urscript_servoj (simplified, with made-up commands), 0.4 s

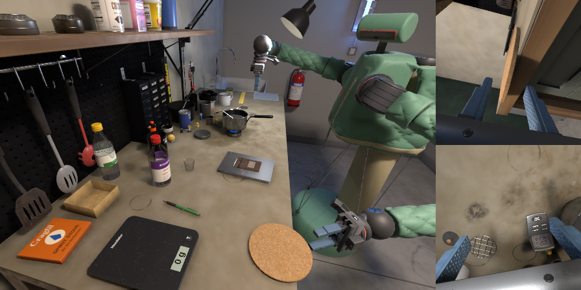R joints 103 20 -84 107 104 -96 89, 632 111 219, 0 0 -100, 0 100 0, 110. L joints 111 138 -123 119 132 19 27, 381 879 5, 87 50 0, 0 0 -100, 45. Torso joints 602. Camera 563 1293 506, 20 -84 -50, -97 -25 2
right: servoj([1.7904, 0.3412, -1.4678, 1.8646, 1.8183, -1.6749, 1.5482])
right: rq_move(0)
left: servoj([1.9341, 2.4008, -2.1516, 2.0735, 2.3024, 0.3372, 0.4666])
left: rq_move(151)
set_torso([0.602])

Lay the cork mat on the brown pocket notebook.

left: servoj([1.9347, 2.3939, -2.1532, 2.0681, 2.3017, 0.3422, 0.4716])
